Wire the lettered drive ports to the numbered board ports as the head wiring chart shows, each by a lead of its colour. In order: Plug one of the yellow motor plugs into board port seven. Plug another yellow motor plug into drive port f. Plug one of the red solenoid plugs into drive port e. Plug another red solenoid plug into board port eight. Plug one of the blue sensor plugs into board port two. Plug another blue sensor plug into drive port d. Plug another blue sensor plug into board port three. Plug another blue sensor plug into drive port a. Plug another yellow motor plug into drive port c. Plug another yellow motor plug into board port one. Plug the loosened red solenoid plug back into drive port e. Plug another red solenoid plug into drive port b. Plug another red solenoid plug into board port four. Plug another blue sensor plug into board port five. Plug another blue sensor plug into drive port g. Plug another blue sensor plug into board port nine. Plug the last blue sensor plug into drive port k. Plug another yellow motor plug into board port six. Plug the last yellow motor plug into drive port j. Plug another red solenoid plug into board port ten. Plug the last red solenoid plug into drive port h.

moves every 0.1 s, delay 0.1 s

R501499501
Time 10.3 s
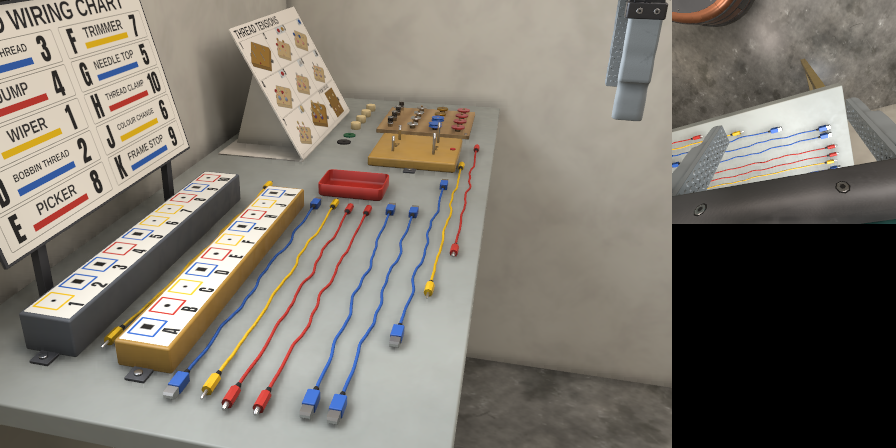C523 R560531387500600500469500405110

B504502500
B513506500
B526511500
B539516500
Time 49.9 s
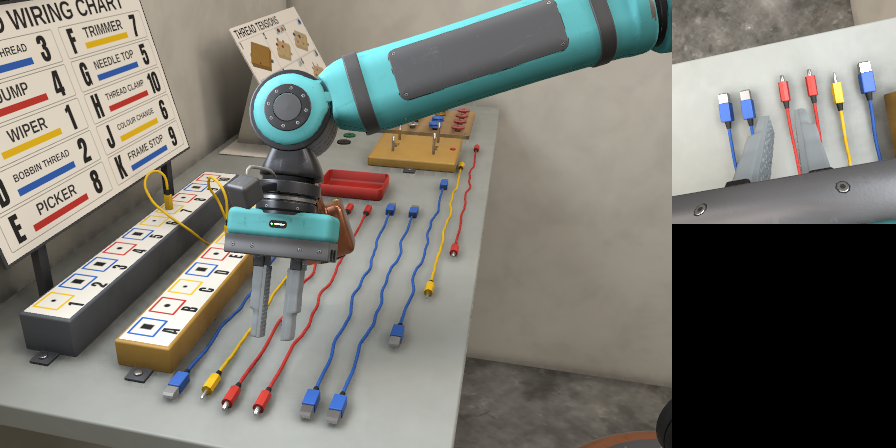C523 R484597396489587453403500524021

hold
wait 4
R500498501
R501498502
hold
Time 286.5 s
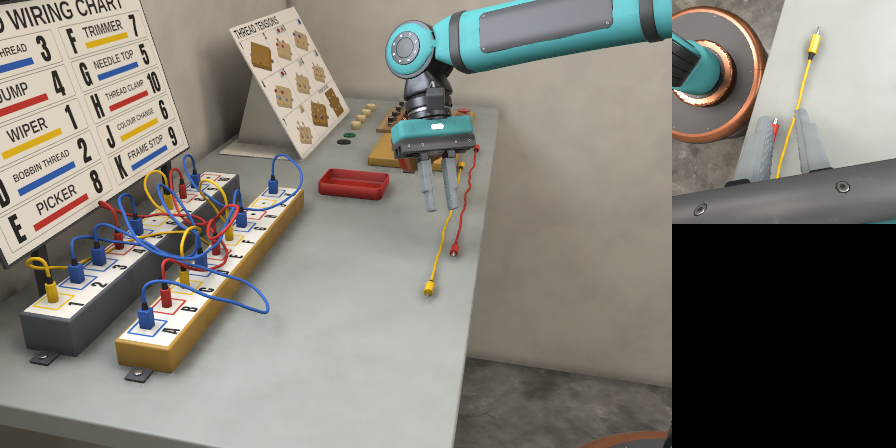C523 R539593469507587450401502489021

R491511456500532502500
R492512465500525501500
R494512473500518501500
R496508484499511501500
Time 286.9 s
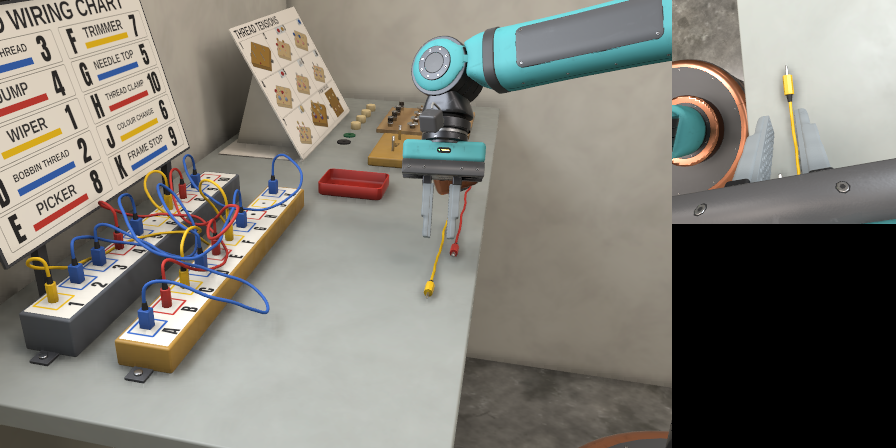C523 R536597456490587451402501521021

hold
R500500497
hold
hold
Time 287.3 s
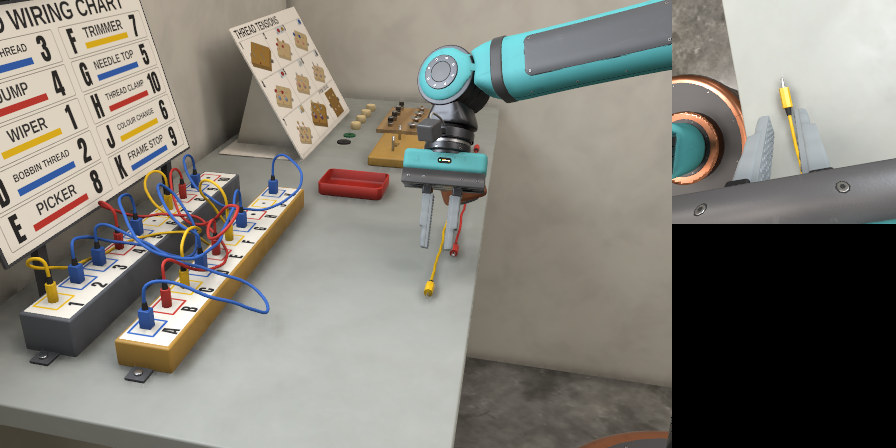C523 R536598454487586451403500526021

R499504495
R498510490501500500500
R496516485
R496520483
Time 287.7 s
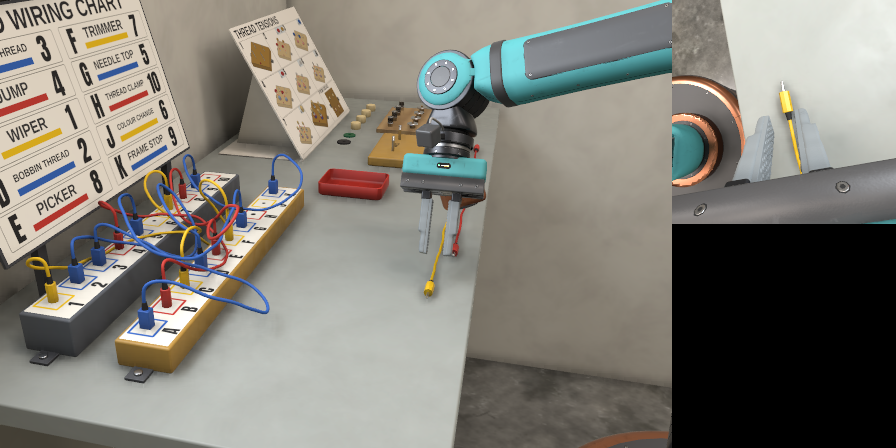C523 R535601452487586451403500526021

R497521486
R498521489
R499517494
R500513496
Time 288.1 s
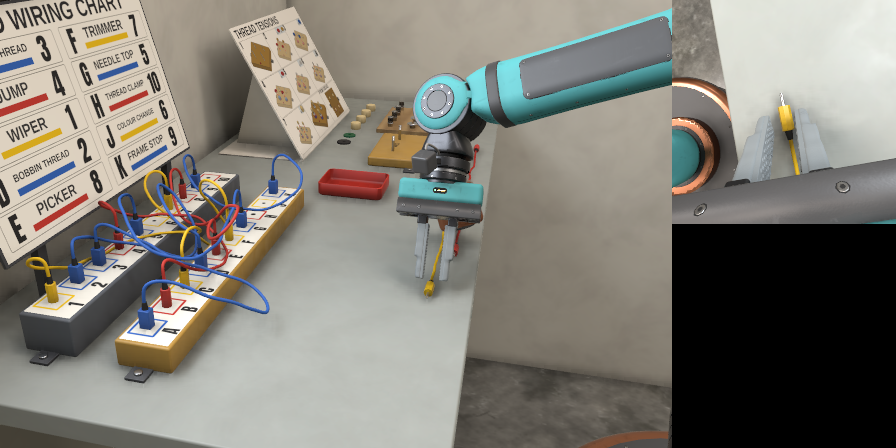C523 R533608448488587452403500525021

R500507499
hold
hold
R501500500500500500479
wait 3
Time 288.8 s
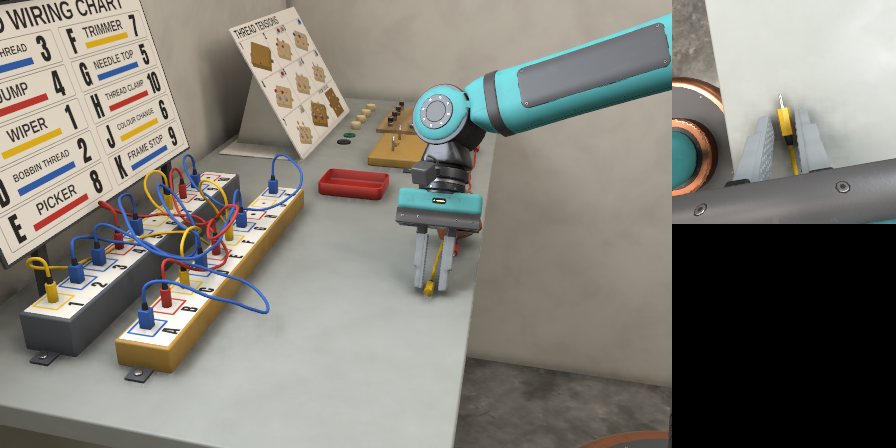C523 R533610447487586451403500525021

hold
hold
hold
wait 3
R500491500
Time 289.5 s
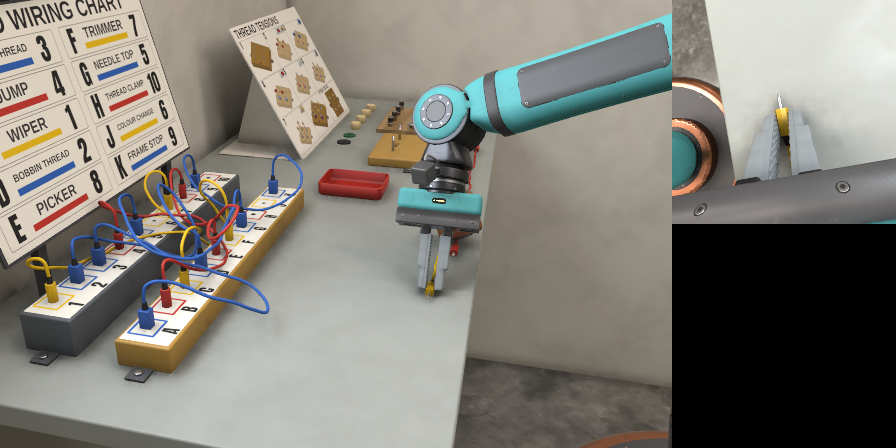C523 R533610447487587451403500525011

R499479500501499500500
R494464501504497499500
R488454503507493499500
R477446506513488498500
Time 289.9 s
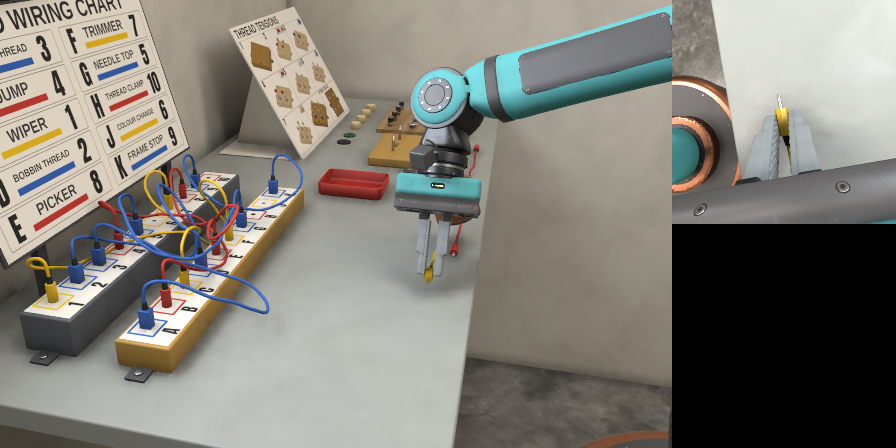C523 R532603448489588454403500524011

R467442509519483498500
R457441511525479498500
R451443512529476499500
R446448513531475502500
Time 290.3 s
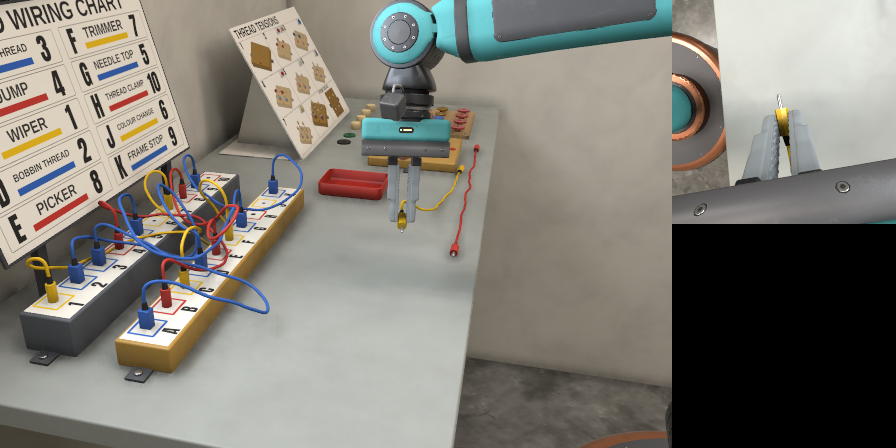C523 R521584451499596474400500504011

R444454514532474504500
R443461515532473507500
R441467515532473510500
R440473516531473512500
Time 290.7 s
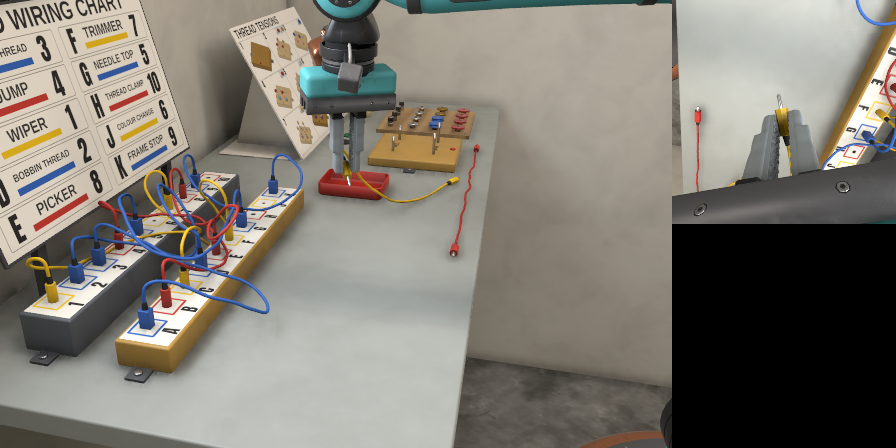C523 R500568457496599514405500469011

R438479517530473515500
R435485518529473517500
R433492519527472520500
R429500521525472522500
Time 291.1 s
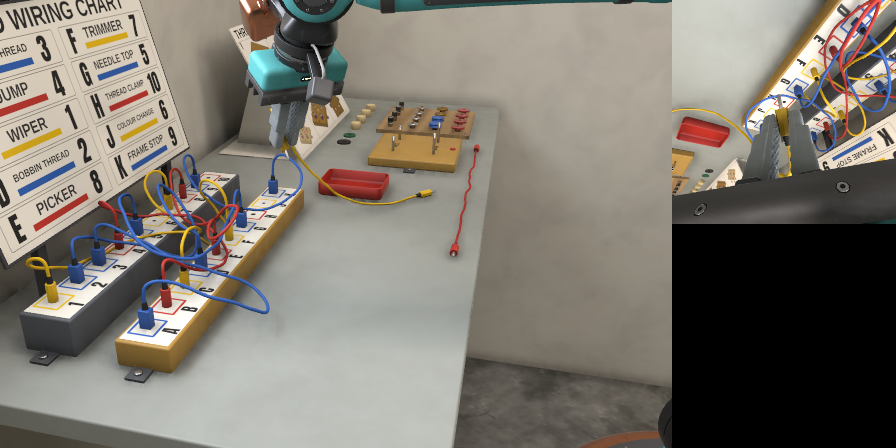C523 R478562463471586541419501442011

R427508523523472523500
R426519524520474523500
R429529524517476522500
R436539522513479519500
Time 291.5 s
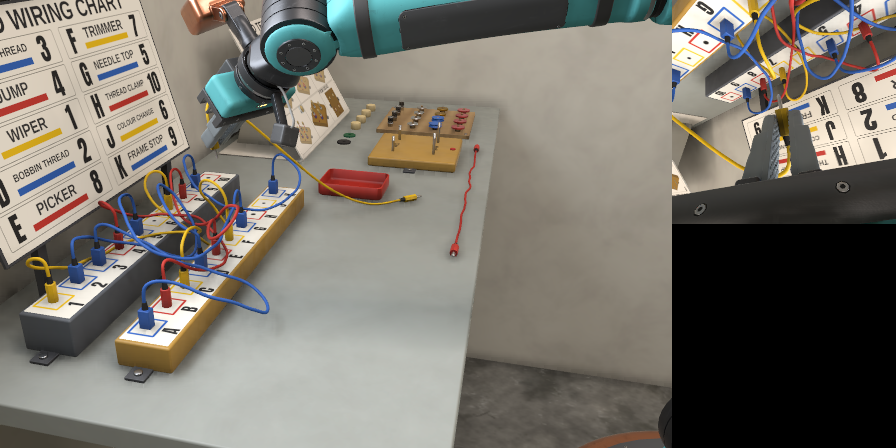C523 R453567472439564547439500420011

R444546519509483516500
R457547515506487511500
R468545510503492507500
R479538507502495504500
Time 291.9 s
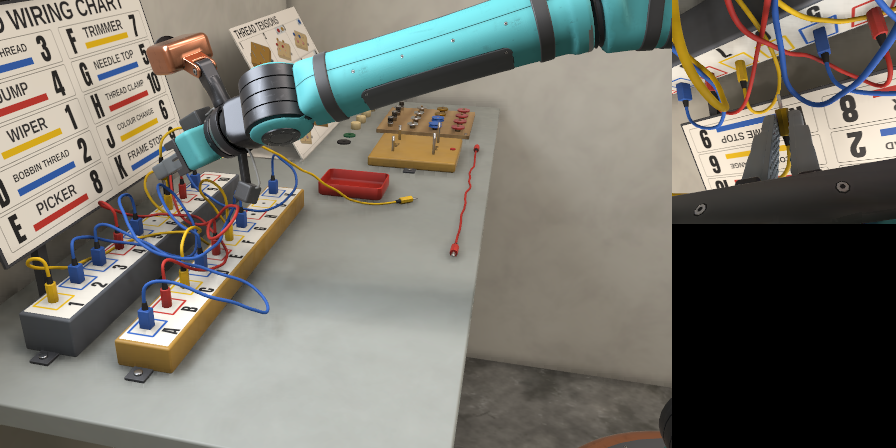C523 R438580477425551541452501412011

R487529504
R494517502
R498508501
hold
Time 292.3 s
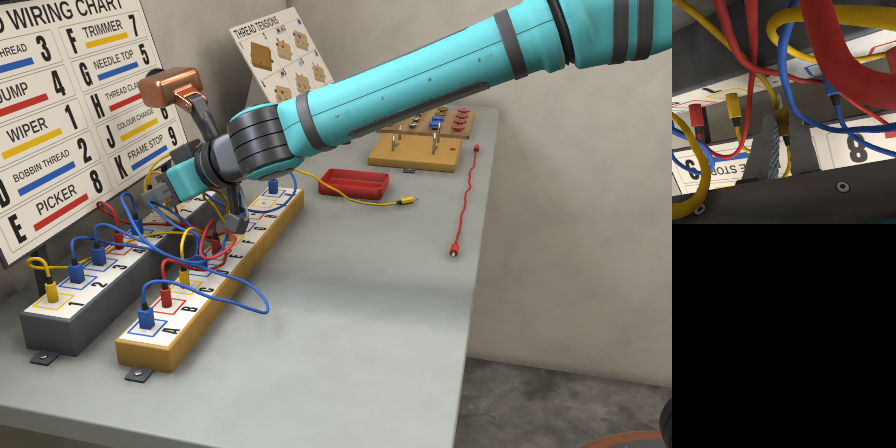C523 R433590479422549540455501411011

hold
hold
hold
hold
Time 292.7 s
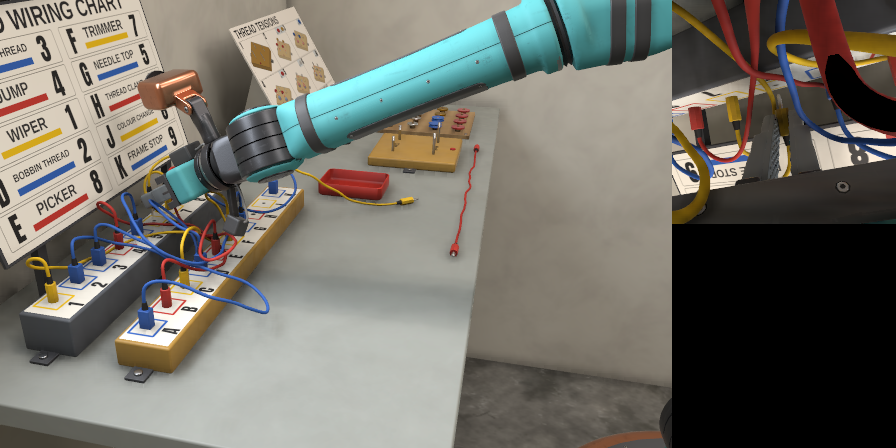C523 R433590479422549540455500411011

hold
R501498501
hold
hold
hold
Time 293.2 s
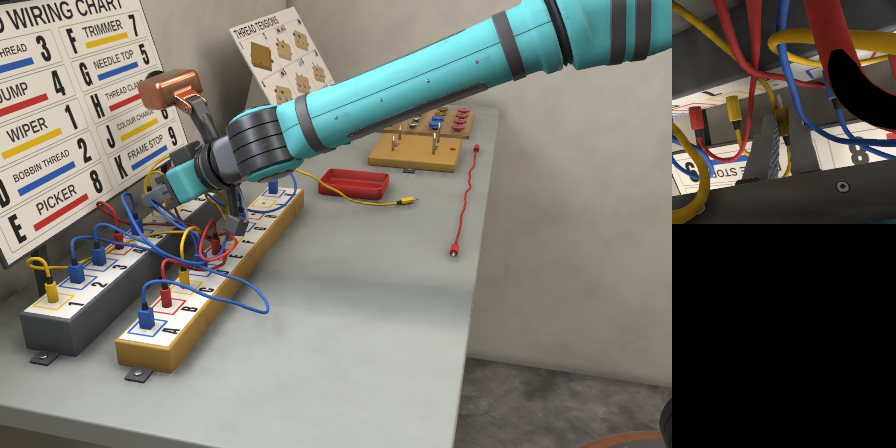C523 R433590479422549540455500411011

hold
hold
R502501500
R503504500500500501500
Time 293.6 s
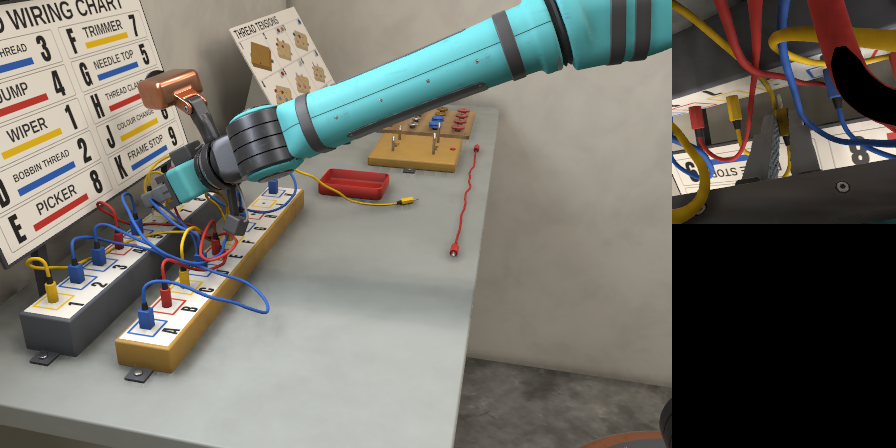C523 R433590479422549540455500411011

R503506500
R502506501
R501507501
R501508500
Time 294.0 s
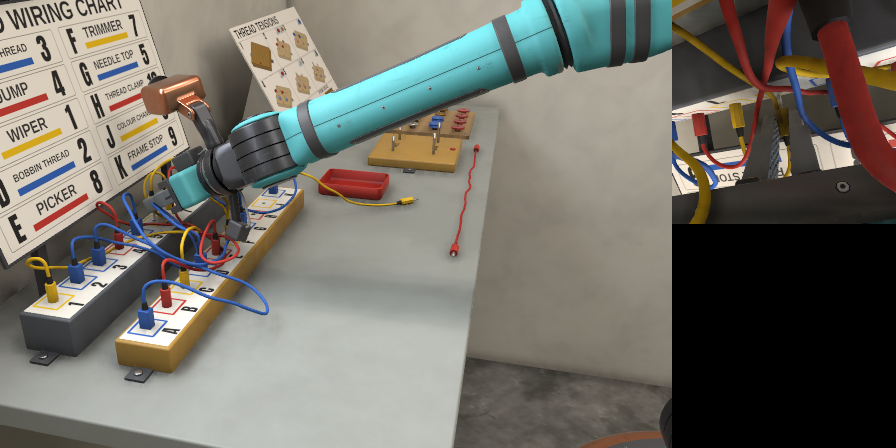C523 R433592479422548539455500411011

R501509500
R501512500
R501513501
R501511501
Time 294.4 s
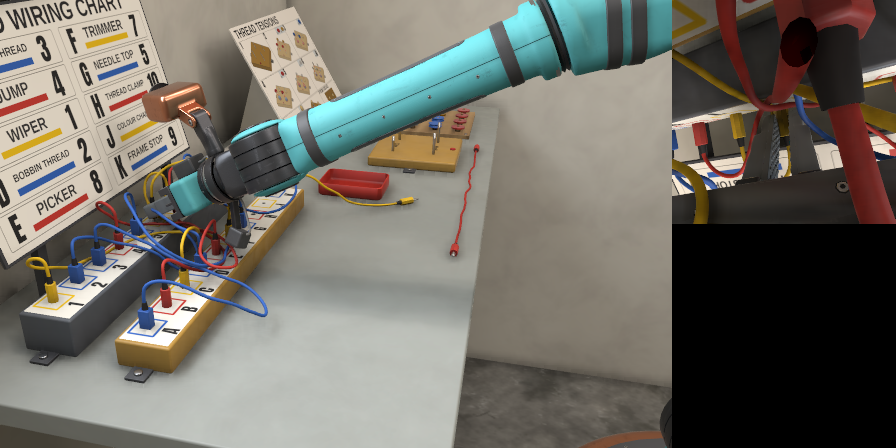C523 R434595479421547539455500411011

R501511501
R501509501
R501502501
R501498501
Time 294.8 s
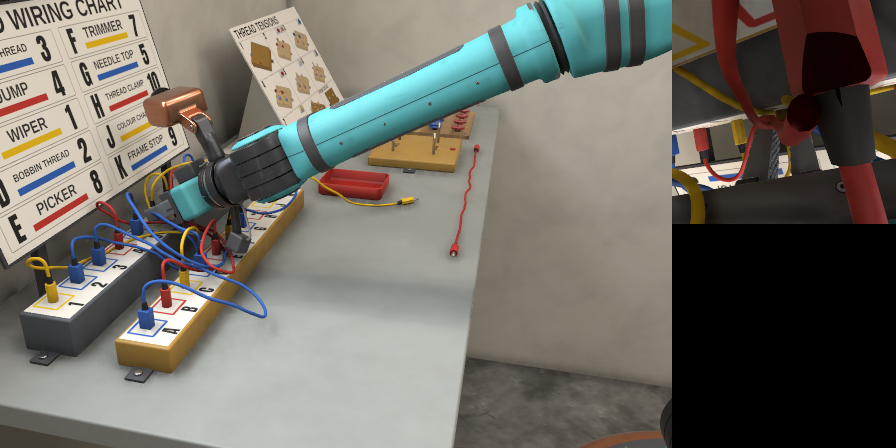C523 R434596479421547540455500411011

R501497501
hold
hold
hold
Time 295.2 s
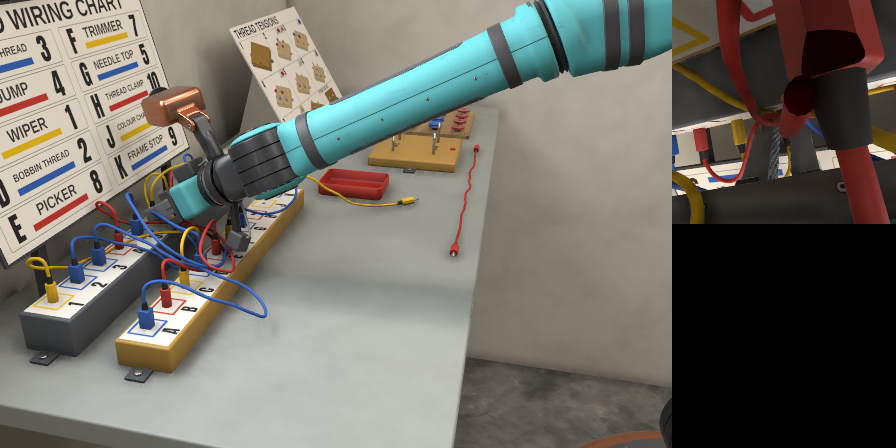C523 R433596479422548539455500411011

R501497501500500500517
hold
hold
R501499501
R502498500
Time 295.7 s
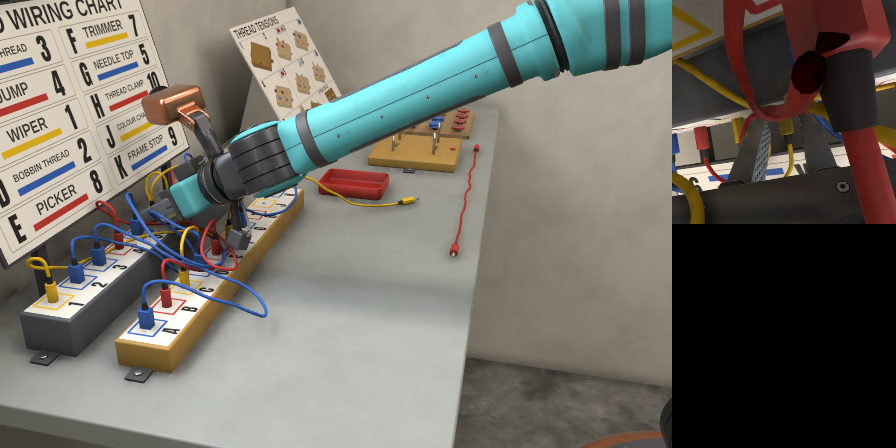C523 R434596479422549539455500411028

R509492497
R517485492500500501493
R530475486
R539467481
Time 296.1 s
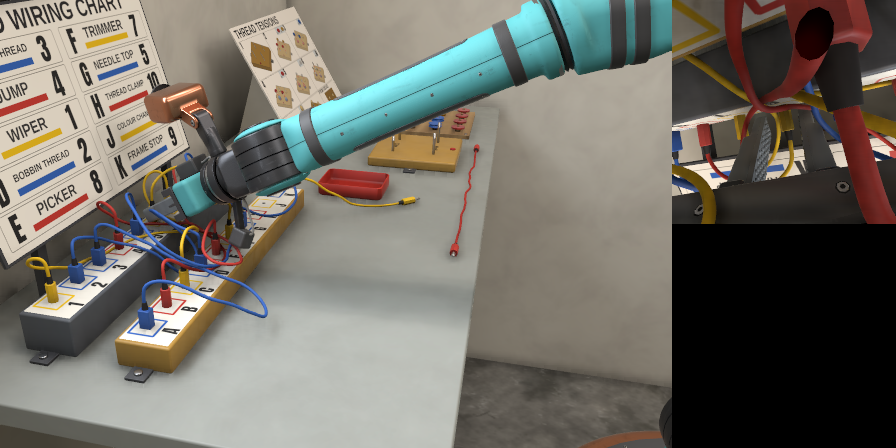C523 R436594478422549539455500411020

R550460477499500499500
R555455476499500497500
R553459482497498494500
R546466488496496491500
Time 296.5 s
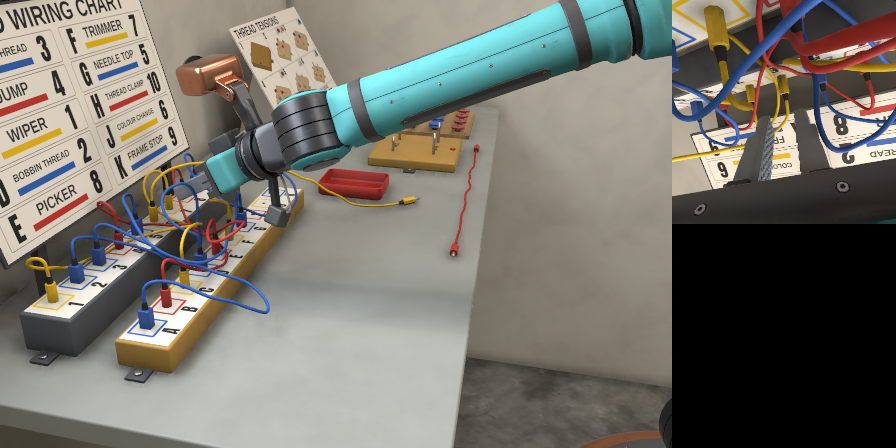C523 R450582471422549539455500411021

R539472493495495490500
R537474497495494488500
R539477502494492484500
R542480507493490480500
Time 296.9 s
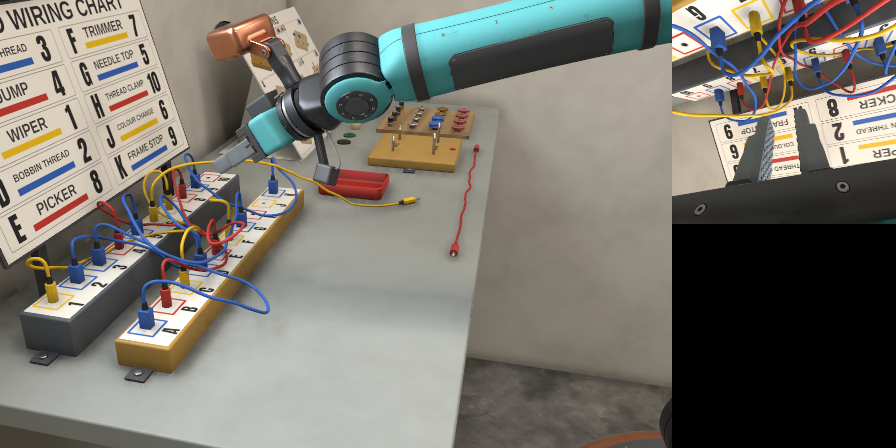C523 R466570468427561532460500408021

R543482511492488477500
R547487520491484472500
R550493529491481467500
R552501538493478463500
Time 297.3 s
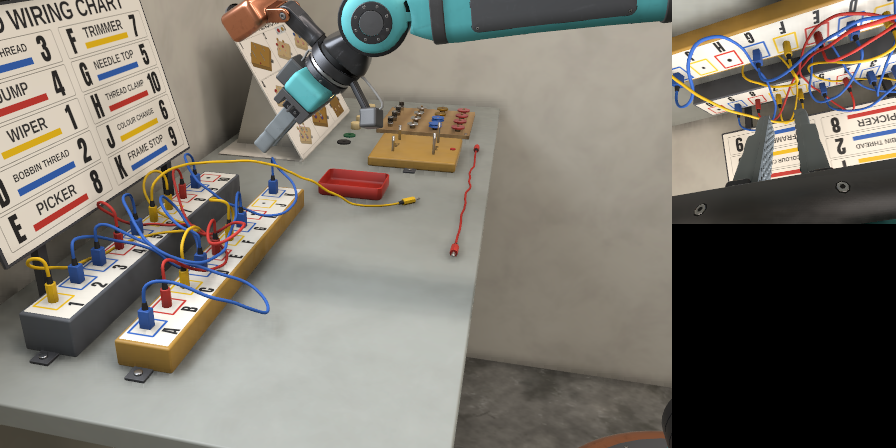C523 R479566471440578519471501404021

R552510544495476462500
R551518550498476462500
R550525555501476462500
R549531558504476462500
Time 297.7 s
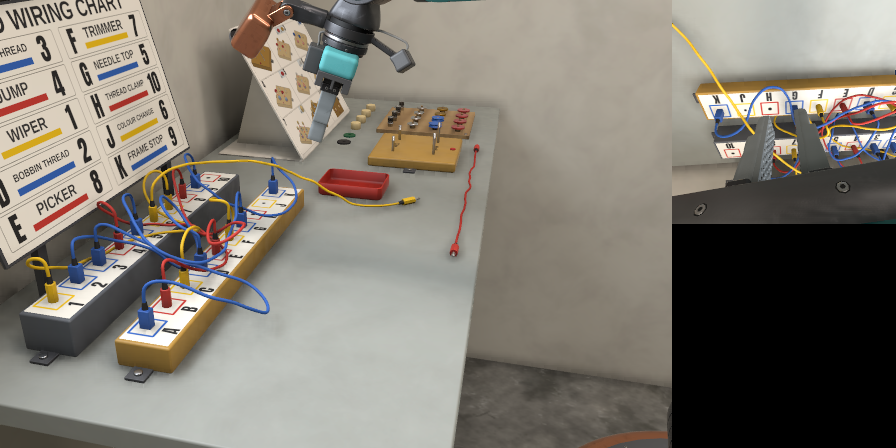C523 R498569487480598500502501400021

R549537561507475462500
R548542562509476464500
R547544561511477466500
R543543554511481471500
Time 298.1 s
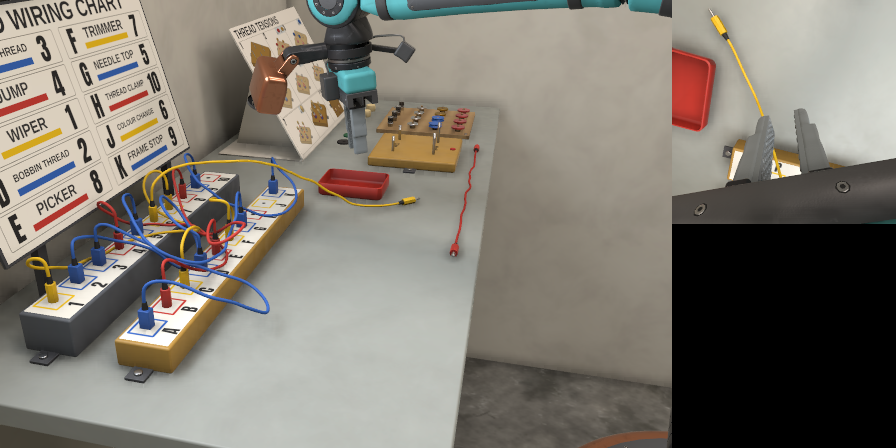C523 R514582506521598507531500405021

R537539545511484477500
R529533533508489484500
R521526523506493490500
R513516513
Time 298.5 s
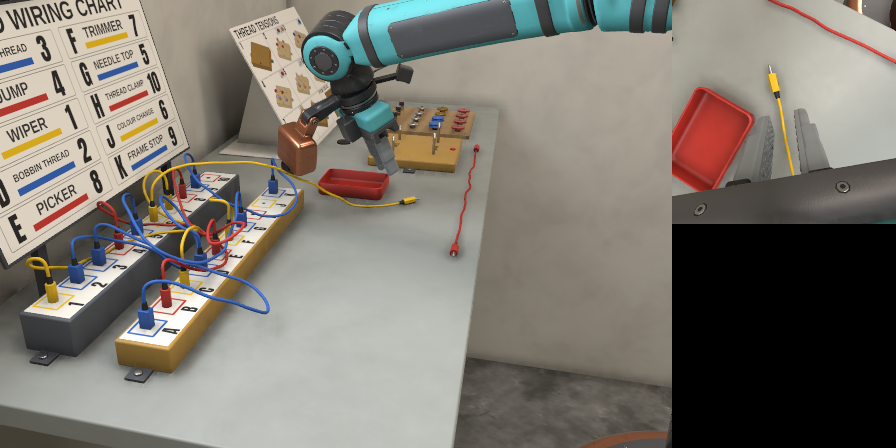C523 R526595520542588521547499412021

R506508505
hold
R501500500501500500500
hold
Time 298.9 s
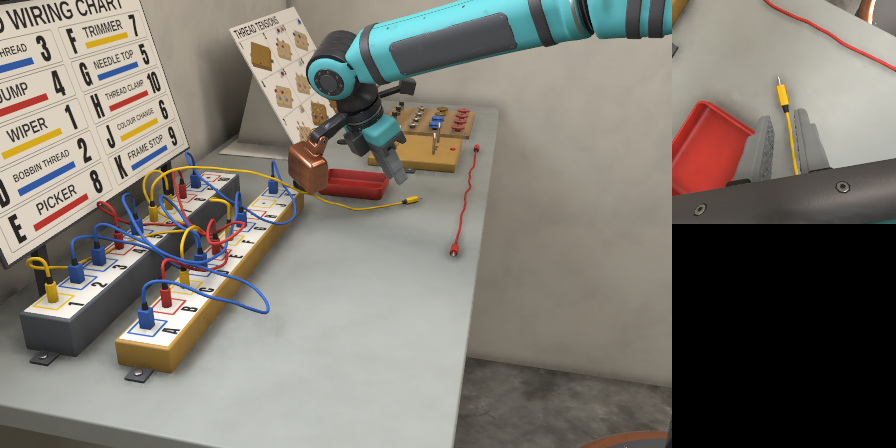C523 R528598523544587524548499413021

hold
hold
hold
R500499498
hold
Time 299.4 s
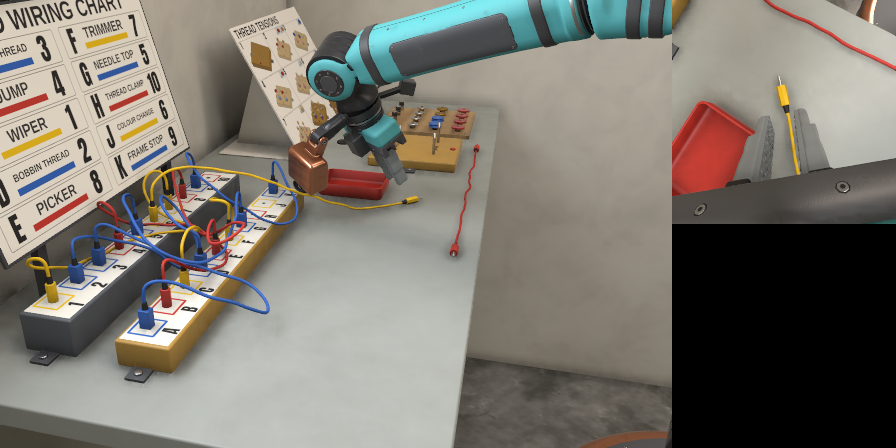C523 R528598523544587524548500413021

hold
hold
hold
R506504502500499500500
